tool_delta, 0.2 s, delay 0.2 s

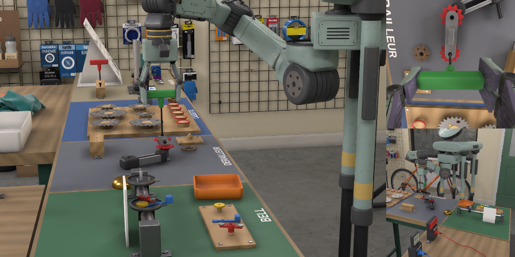R -87 301 1632, 0 100 0, -98 0 -19, 73. Base. Camera 452, 0 23 97, 100 1 0

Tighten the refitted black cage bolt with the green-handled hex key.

R499499501500500613490
